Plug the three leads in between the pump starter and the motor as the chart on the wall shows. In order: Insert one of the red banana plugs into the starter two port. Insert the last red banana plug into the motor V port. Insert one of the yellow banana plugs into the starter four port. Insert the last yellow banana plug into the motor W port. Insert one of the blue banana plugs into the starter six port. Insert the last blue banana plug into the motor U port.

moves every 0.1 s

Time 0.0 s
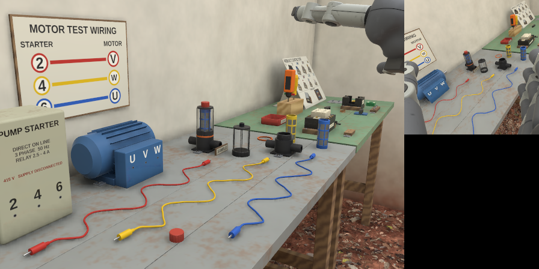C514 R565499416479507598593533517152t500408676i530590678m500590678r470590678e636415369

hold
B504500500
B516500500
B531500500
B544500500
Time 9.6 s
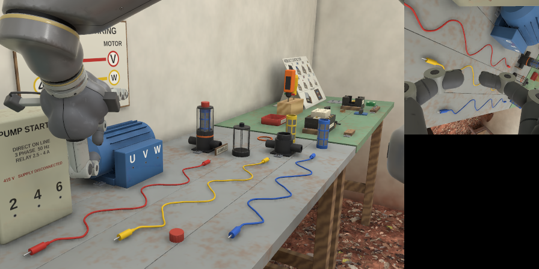C514 R455550417501576565507435576019t500477658i530625657m500520660r470625657e547463371

R484508493498509517500
R483509492498508517500
R483509491498508516500
R483509490497508516500
R483509490496508516500
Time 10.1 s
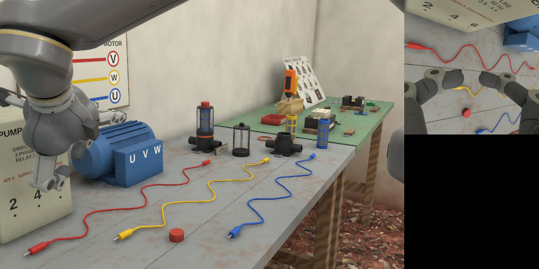C514 R445556412488577563539446574019t500477658i530625657m500520660r470625657e546467368

R483509490496508517500
R483510489496507517500
R484511488495507516500
R484511488494508516500
R483511487493507516500
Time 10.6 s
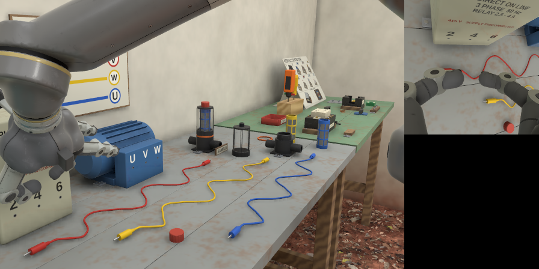C514 R435562406474576559564469570019t500477658i530625657m500520660r470625657e545472364

R484511487494506514500
R487510489494506512500
R492507493496504508500
R497502497498501504500
hold
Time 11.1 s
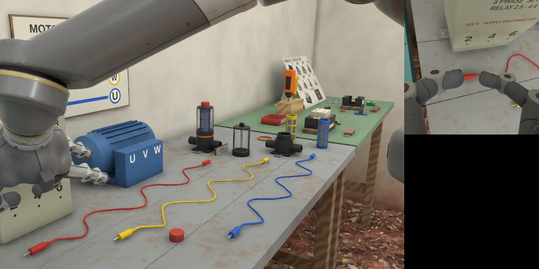C514 R430565401466576556573485566019t500477658i530625657m500520660r470625657e545476362

hold
R500502501t500502500m500499500
R497511505500497500500t500504499m500496498
R495521511500493500500t500511495i500495504m500484492r500495504
R494530516500491500500t500503499i500500501m500496498r500500501
